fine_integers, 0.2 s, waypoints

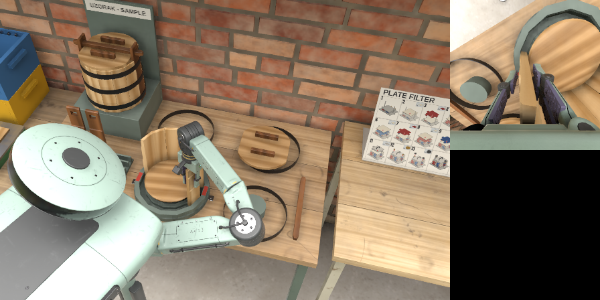R 580 31 149, 0 1 -100, 8 100 1, 29. Base. Camera -174 -586 1423, 56 36 -75, 57 -82 3
58015,3093,14862,-1279,-31381,-168,2950,0,0,0

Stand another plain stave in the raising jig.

58015,3094,17062,-1282,-31381,-185,2952,-1,3,0
